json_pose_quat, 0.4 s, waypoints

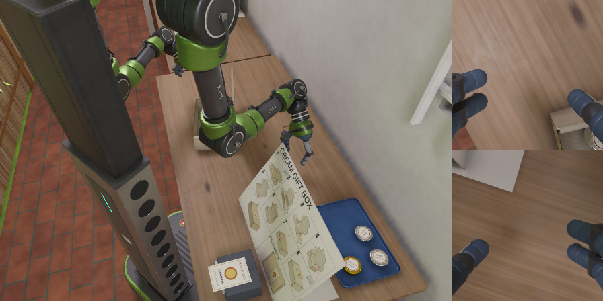R 398 -314 124, -21 -3 -98, 21 97 -8, 67, tips 0 -43 146, 12 41 147, -12 42 147. L 485 302 164, 31 18 -93, 38 -92 -6, 69, tips 0 44 145, 12 -43 147, -12 -42 147. Base. Camera -351 -675 1052, 49 46 -74, 65 -76 -4
{"right": {"position": [0.398, -0.314, 0.124], "rotation": [0.105, -0.108, -0.988, 0.029], "gripper": 0.067, "thumb": [0.000, -0.043, 0.146], "index": [0.012, 0.041, 0.147], "middle": [-0.012, 0.042, 0.147]}, "left": {"position": [0.485, 0.302, 0.164], "rotation": [0.062, -0.966, -0.184, -0.172], "gripper": 0.069, "thumb": [0.000, 0.044, 0.145], "index": [0.012, -0.043, 0.147], "middle": [-0.012, -0.042, 0.147]}, "base": [0.000, 0.000, 0.000]}

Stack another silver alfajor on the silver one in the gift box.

{"right": {"position": [0.383, -0.474, 0.116], "rotation": [0.035, -0.319, -0.947, 0.034], "gripper": 0.068, "index": [0.012, 0.042, 0.147]}, "left": {"position": [0.484, 0.301, 0.164], "gripper": 0.070, "index": [0.012, -0.044, 0.147], "middle": [-0.012, -0.044, 0.147]}}
